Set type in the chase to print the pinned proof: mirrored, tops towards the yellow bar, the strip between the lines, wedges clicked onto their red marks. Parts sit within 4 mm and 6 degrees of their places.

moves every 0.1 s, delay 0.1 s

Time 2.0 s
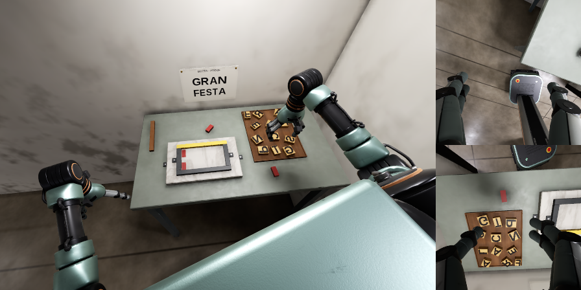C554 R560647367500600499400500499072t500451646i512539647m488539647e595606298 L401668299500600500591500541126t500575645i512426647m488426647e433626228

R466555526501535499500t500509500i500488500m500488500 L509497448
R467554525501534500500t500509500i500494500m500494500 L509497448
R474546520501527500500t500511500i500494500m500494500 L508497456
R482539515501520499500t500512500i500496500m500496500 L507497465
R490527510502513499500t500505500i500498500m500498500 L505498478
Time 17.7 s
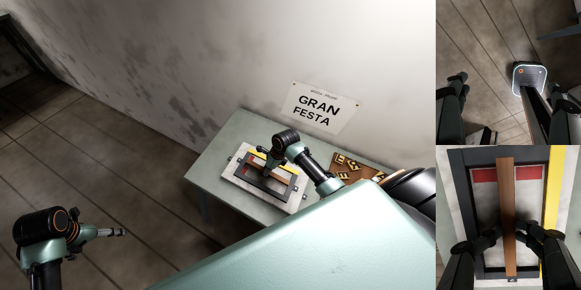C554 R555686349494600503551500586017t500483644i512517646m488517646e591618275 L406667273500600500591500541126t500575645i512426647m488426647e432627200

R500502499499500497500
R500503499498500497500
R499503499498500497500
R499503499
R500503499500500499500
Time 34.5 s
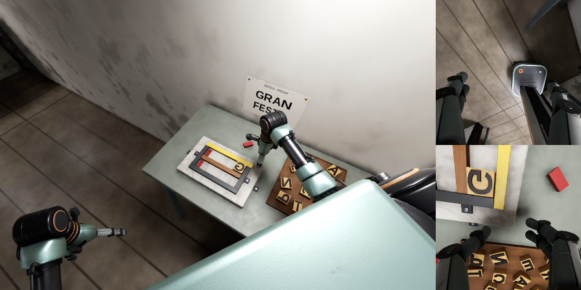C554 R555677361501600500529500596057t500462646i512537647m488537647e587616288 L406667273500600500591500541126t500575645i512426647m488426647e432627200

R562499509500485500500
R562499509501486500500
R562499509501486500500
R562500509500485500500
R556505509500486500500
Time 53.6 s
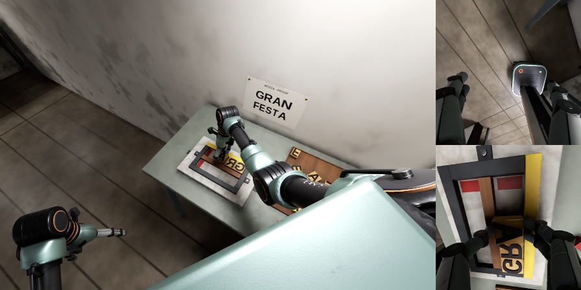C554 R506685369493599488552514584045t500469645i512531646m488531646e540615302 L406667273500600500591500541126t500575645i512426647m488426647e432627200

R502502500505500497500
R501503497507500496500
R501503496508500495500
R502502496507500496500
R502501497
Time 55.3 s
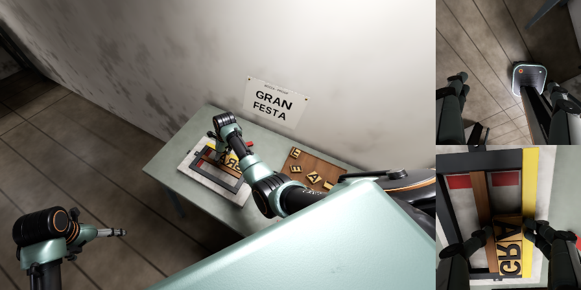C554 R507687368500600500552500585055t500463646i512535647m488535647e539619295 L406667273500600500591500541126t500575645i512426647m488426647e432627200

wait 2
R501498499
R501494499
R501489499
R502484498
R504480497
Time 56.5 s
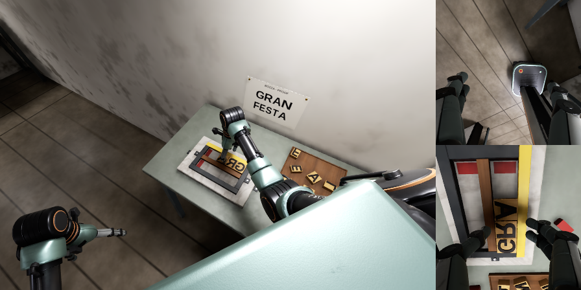C554 R518677363500600501546500589058t500462646i512537647m488537647e552623289 L406667272500600500591500541126t500575645i512426647m488426647e432627200

R561499475499490500500
R561499475499490500500
R563500474500489500500
R563501474500489500500
R562501474500490500500
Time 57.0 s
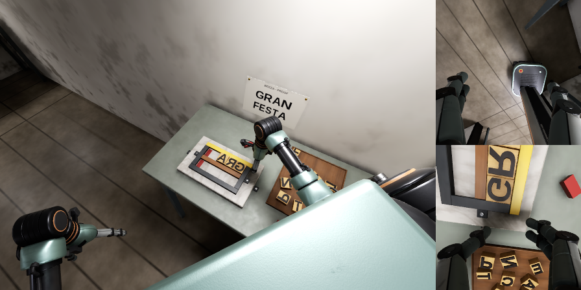C554 R546677352500600500531500595058t500462646i512537647m488537647e580622280 L406667273500600500591500541126t500575645i512426647m488426647e432627200

R556505476500491500500
R551510478500491500500
R540514483499493500500
R527514488500495500500
R515512493
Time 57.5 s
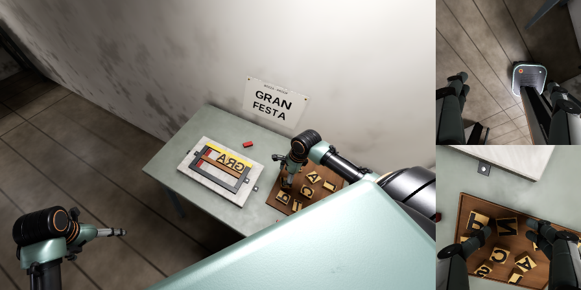C554 R575683341500600500514500599058t500462646i512537647m488537647e613601274 L406667273500600500591500541126t500575645i512426647m488426647e431627200

R507508496500499499500
R502504498
R501501499500500500500
hold
hold
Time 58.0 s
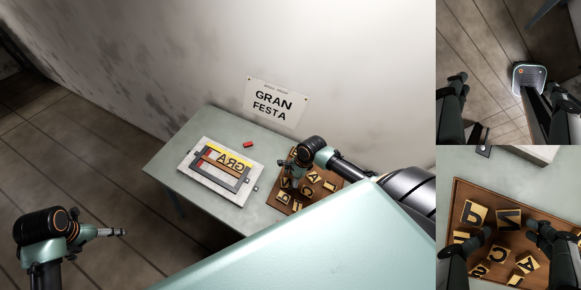C554 R579686339500600500512500599058t500462646i512537647m488537647e613601273 L406667273500600500591500541126t500575645i512426647m488426647e432627200

hold
hold
R499498499
R498498499
hold
hold
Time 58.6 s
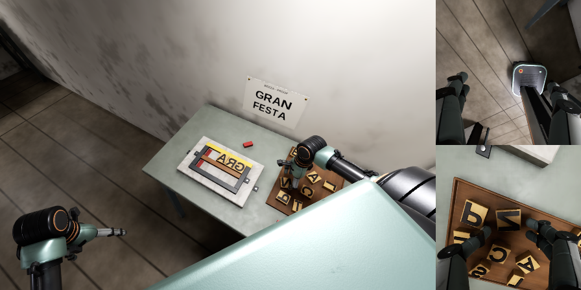C554 R578686339500600500512500599058t500462646i512537647m488537647e613601273 L406667273500600500591500541126t500575645i512426647m488426647e432627200

hold
R499505499
R499511499
R498512499
R498510500
R498509500
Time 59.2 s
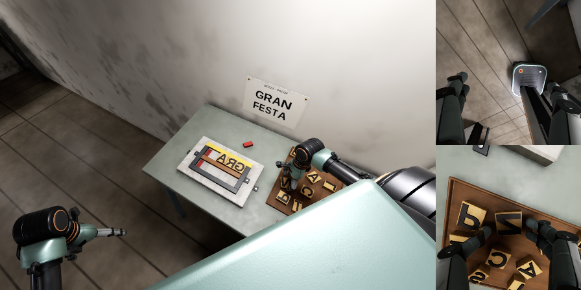C554 R578690340500600500512500599058t500462646i512537647m488537647e609606271 L406667273500600500591500541126t500575645i512426647m488426647e432627200

R499508499
R500506499
R500504499
hold
hold
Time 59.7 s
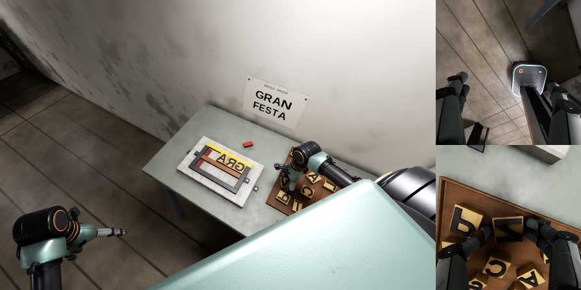C554 R577694340500600500512500599058t500462646i512537647m488537647e607608271 L406667273500600500591500541126t500575645i512426647m488426647e432627200

hold
Rt500505500i500495500m500495500
hold
Rt500506500i500495500m500495500
Rt500501500i500499500m500499500
Rt500505499i500496499m500496499
Rt500510497i500492498m500492498
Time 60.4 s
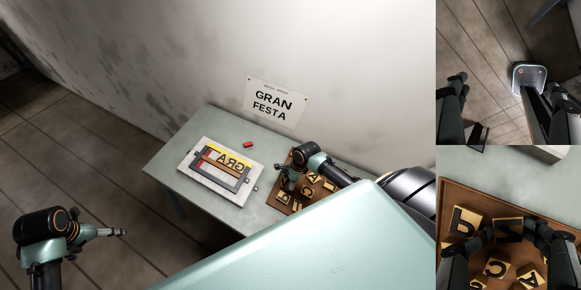C554 R577694340500600500512500599047t500468646i512532647m488532647e606608271 L406667273500600500591500541126t500575645i512426647m488426647e432627200

Rt500514496i500489498m500489498
hold
R500496499t500513497i500489498m500489498
R500491499
R500484499
R499476499
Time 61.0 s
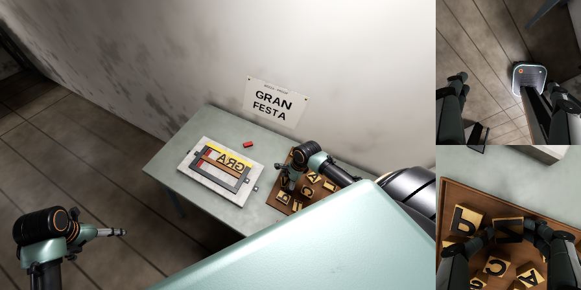C554 R577692340500600500512500599045t500469645i512531646m488531646e609606271 L406667273500600500591500541126t500575645i512426647m488426647e432627200

R495472500
R488471503500501500500
R477475509500503500500
R466482514500505500500
R455490518500507500500
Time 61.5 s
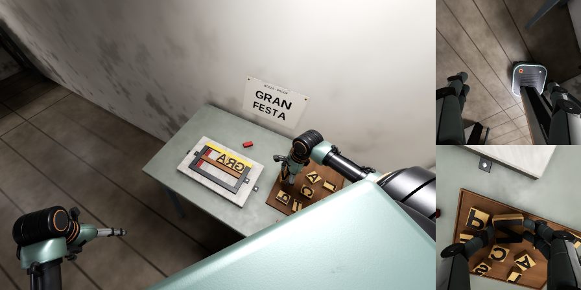C554 R570679343500600500515500599045t500469645i512531646m488531646e607607276 L406667273500600500591500541126t500575645i512426647m488426647e431627200

R446496522500508500500
R439498525499509500500
R439498525499509500500
R438498525498509501500
R439499525496509501500
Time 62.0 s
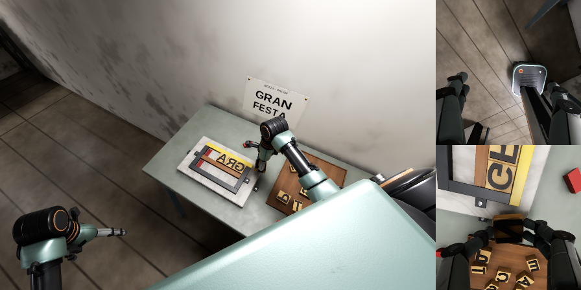C554 R541677355499600498531502595045t500469645i512531646m488531646e569623285 L406667273500600500591500541126t500575645i512426647m488426647e432627200

R440499526495509502500
R439499526495509503500
R441499525496509503500
R447499522496508502500
R457499518498507501500
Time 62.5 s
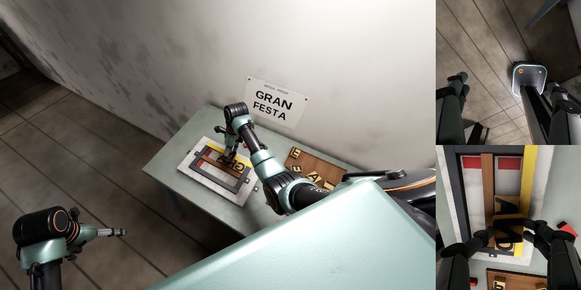C554 R511677367495599490544511589045t500469645i512531646m488531646e544618299 L406667273500600500591500541126t500575645i512426647m488426647e432627200

R467500513499505501500
R480502508500503501500
R491502504
R497501501
hold
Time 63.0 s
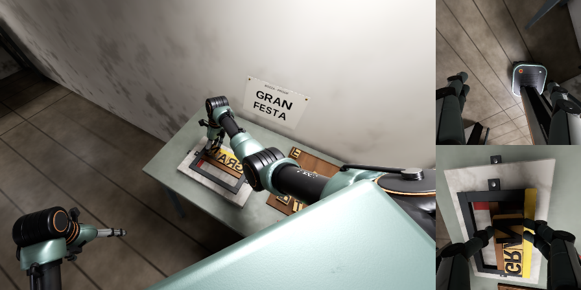C554 R495678374493599488551514585045t500469645i512531646m488531646e532608309 L406667272500600500591500541126t500575645i512426647m488426647e432627199

hold
hold
R501499499500501500500
R501500499
R501504499
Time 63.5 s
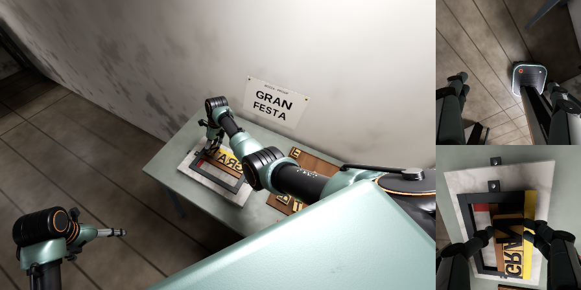C554 R495679374493599488551514585045t500469645i512531646m488531646e532608309 L406667272500600500591500541126t500575645i512426647m488426647e432627200

R501508499
R501510499
R501509499
R501506499
R501504499
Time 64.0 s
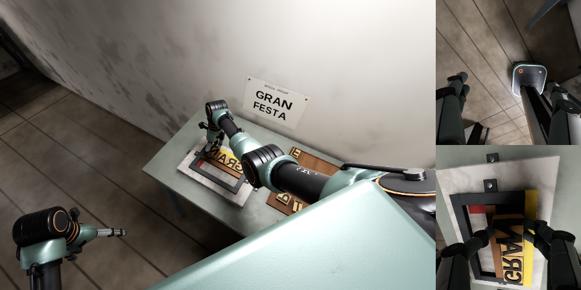C554 R495684374493599488551514585045t500469645i512531646m488531646e531606310 L406667272500600500591500541126t500575645i512426647m488426647e432627200

R503502501
R504500502501500500500
R503500500504500498500
R502502497507500496500
R501504496508500495500
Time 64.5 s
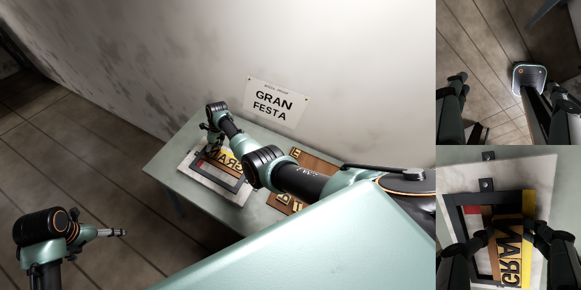C554 R496685375495599491552510585045t500469645i512531646m488531646e532607310 L406667272500600500591500541126t500575645i512426647m488426647e432627199

R501503496508500495500
R502502496
hold
R502500499
hold
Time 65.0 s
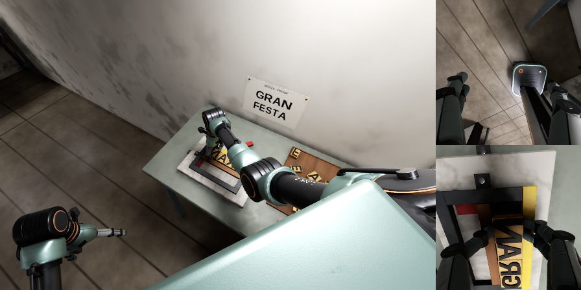C554 R497687374500600500552500585045t500469645i512531646m488531646e531612303 L406667272500600500591500541126t500575645i512426647m488426647e432627200

R501499498
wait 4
R501499499
hold
hold
Rt500507499i500495499m500495499
Rt500501500i500499500m500499500
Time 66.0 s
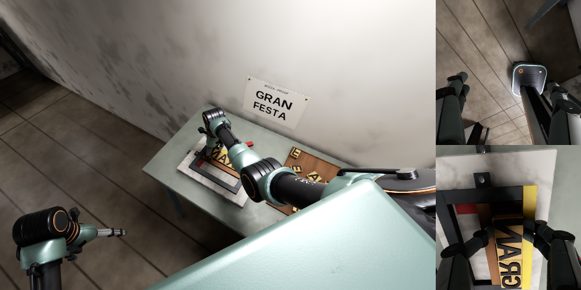C554 R497687373500600500552500585045t500469645i512531646m488531646e531612303 L406667272500600500591500541126t500575645i512426647m488426647e432627200

Rt500499500i500502500m500502500
Rt500498500i500503500m500503500
Rt500497500i500504500m500504500
Rt500495500i500504500m500504500
R501499499t500496500
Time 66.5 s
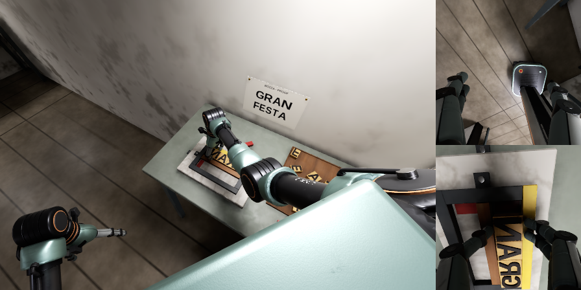C554 R497687373500600500552500585054t500464646i512535647m488535647e531612303 L406667272500600500591500541126t500575645i512426647m488426647e432627200

hold
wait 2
R501496499
R501492499
R501486499
R502481499500499500500
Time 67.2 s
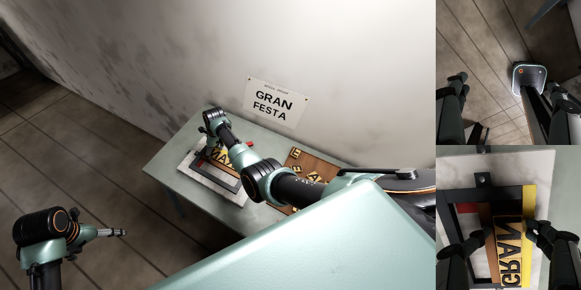C554 R497685373500600500552500585057t500462646i512536647m488537647e532613302 L406667272500600500591500541126t500575645i512426647m488426647e432627200

R506480499500494500500
R514484500500488500500
R524491500500480500500
R535496501500471500500
R545499502500463500500
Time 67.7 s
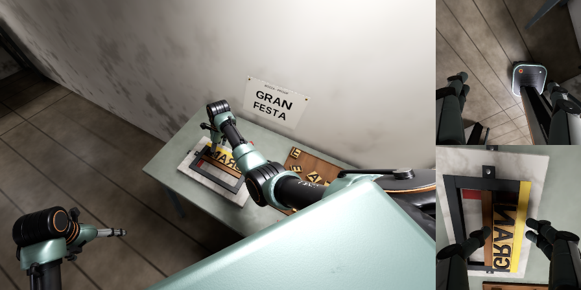C554 R505677374500600500531500595057t500462646i512537647m488537647e539616301 L406667273500600500591500541126t500575645i512426647m488426647e432627200

R553499502500456500500
R555499502500452500500
R557499502500450500500
R557499502500450500500
R556499502500451500500
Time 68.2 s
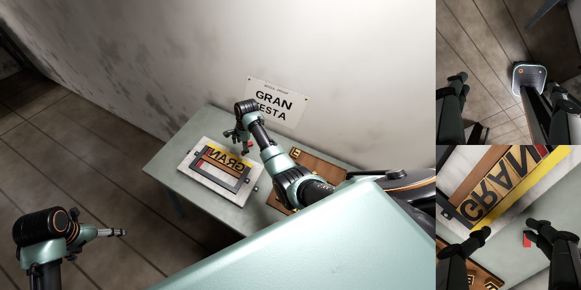C554 R532677376500600500450500587057t500462646i512537646m488537647e561618300 L406667272500600500591500541126t500575645i512426647m488426647e432627200

R556500502500451500500
R557500502500450500500
R556499501500450500500
R557498501500450500500
R555499501500451500500
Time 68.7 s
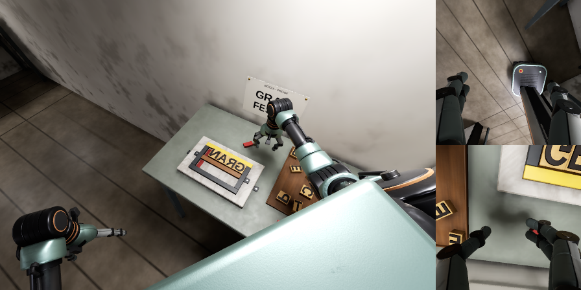C554 R559677377500600500403500523057t500462646i512537647m488537647e579614300 L406667273500600500591500541126t500575645i512426647m488426647e432627200

R556500502500451500500
R553504502500453500500
R548508502501456500500
R539511501501464500500
R530513500501472499500
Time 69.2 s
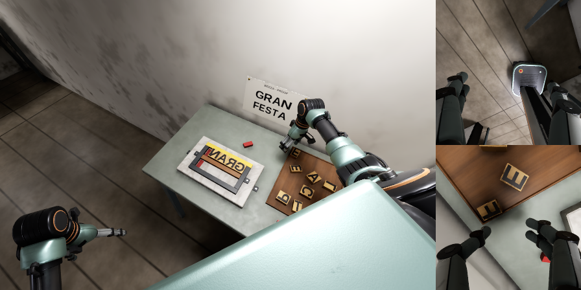C554 R590680379499600500424499436057t500462646i512537647m488537647e593604302 L406667273500600500591500541126t500575645i512426647m488426647e432627200

R519513500500482499500
R510510499500490499500
R503506498
R500502498
hold
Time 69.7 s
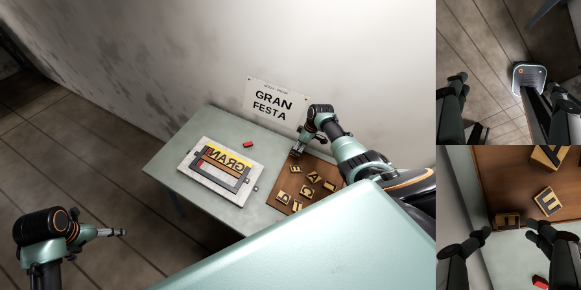C554 R598686379500600500441500420057t500462646i512537647m488537647e592604303 L406667273500600500591500541126t500575645i512426647m488426647e432627200

hold
hold
hold
R499498499
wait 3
R500504499
R500510499
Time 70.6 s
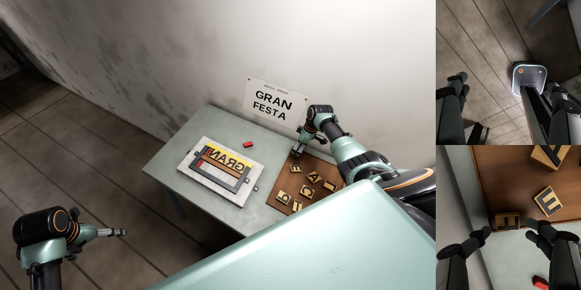C554 R597687380500600500440500420057t500462646i512537647m488537647e592604304 L406667273500600500591500541126t500575645i512426647m488426647e432627200

R500513499
R500510500
R500509499
R500507499
R500505499
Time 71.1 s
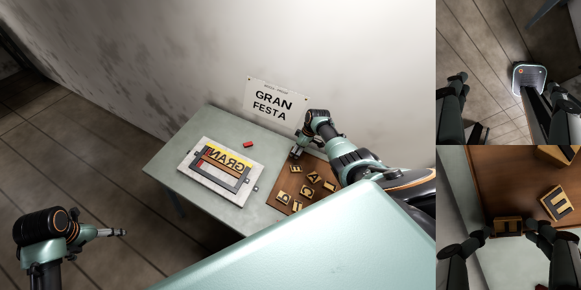C554 R598693380500600500440500420057t500462646i512537647m488537647e588605306 L406667273500600500591500541126t500575645i512426647m488426647e432627200

R500503499
hold
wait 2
R500499498t500505500i500495500m500495500
hold
Rt500505500i500495500m500495500
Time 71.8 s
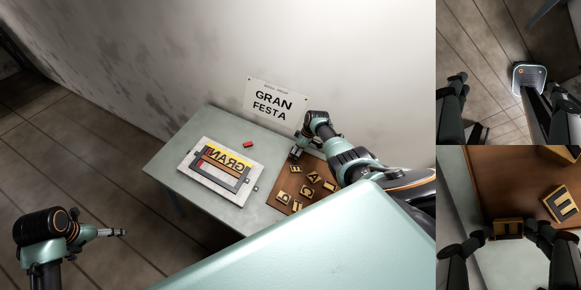C554 R598694380500600500440500420053t500464646i512535647m488535647e587605307 L406667273500600500591500541126t500575645i512426647m488426647e432627200

Rt500501500i500499500m500499500
Rt500504499i500497499m500497499
Rt500510498i500493499m500493499
Rt500514497i500490498m500490498
hold
R500495499t500513497i500489498m500489498
R500490499
R499483499t500513497
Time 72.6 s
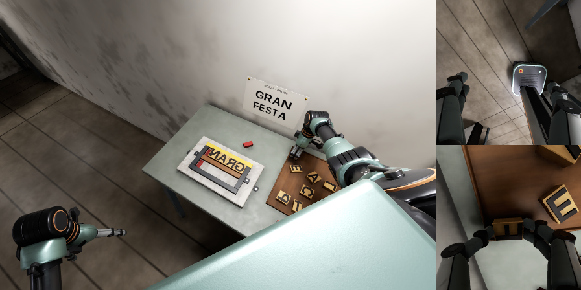C554 R598694380500600500440500420045t500469645i512531646m488531646e587605307 L406667273500600500591500541126t500575645i512426647m488426647e432627200

R499476498
R496472496500504500500
R491471494500509501500
R483475490500518501500
R474482486500527500500
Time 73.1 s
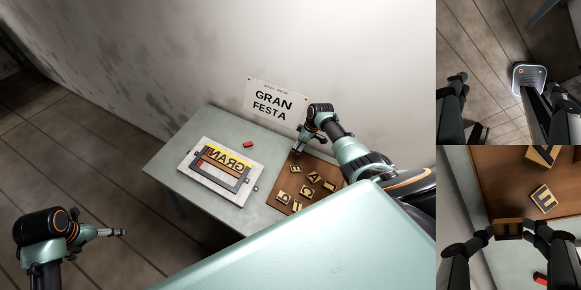C554 R595681378500600500433500425045t500469645i512531646m488531646e596604300 L406667273500600500591500541126t500575645i512426647m488426647e432627200

R466490482500535500500
R461495481500541500500
R458498479500545500500
R458499479500546500500
R457499478500547501500
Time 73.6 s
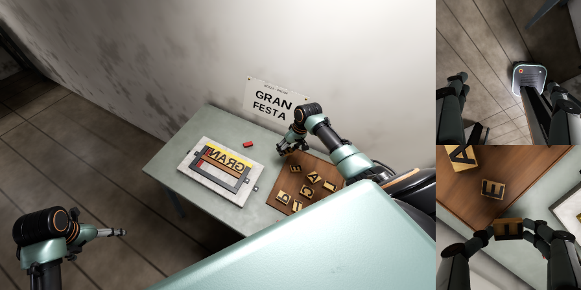C554 R576677369501600500401501486045t500469645i512531646m488531646e595610291 L406667273500600500591500541126t500575645i512426647m488426647e432627200

R456499477499548500500
R455499477499549499500
R453499477498551497500
R454499477497550497500
R452498477496551497500
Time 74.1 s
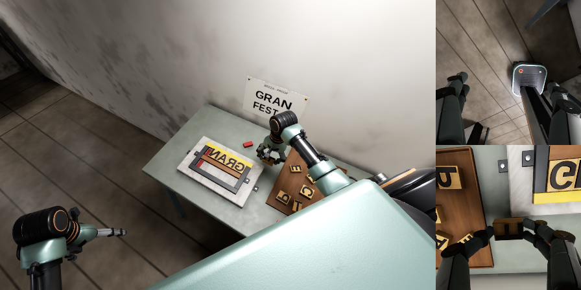C554 R552677357503600497427504569045t500469645i512531646m488531646e580620285 L406667273500600500591500541126t500575645i512426647m488426647e432627200

R454499478495550498500
R454499477495551499500
R456499478496550499500
R459499479496546500500
R464500481497540501500
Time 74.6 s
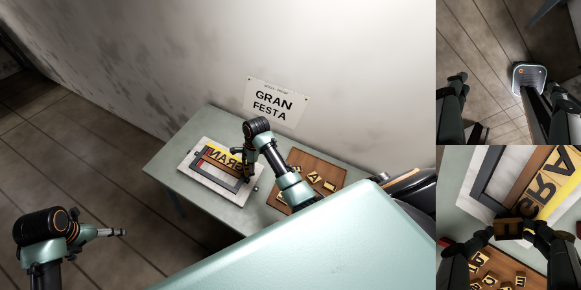C554 R531677346500599489501511599045t500469645i512531646m488531646e563626280 L406667273500600500591500541126t500575645i512426647m488426647e432627200

R473501485499531501500
R481502489499522500500
R489502493499513500500
R495502497500506500500
hold
